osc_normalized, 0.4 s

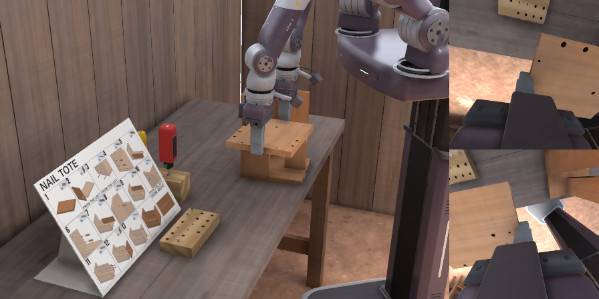R 364 47 1027, -2 -2 -100, -58 -81 3, 0. L 491 217 1030, 3 1 -100, -58 -81 -3, 0. Base. Camera 882 1529 1663, -21 -88 -42, -97 23 0

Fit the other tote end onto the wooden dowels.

[0.000, 0.000, 0.000, 0.000, 0.000, 0.000, 1.00, 0.000, 0.000, 0.000, 0.000, 0.000, 0.000, 1.00, -0.024, 0.008, -0.002]
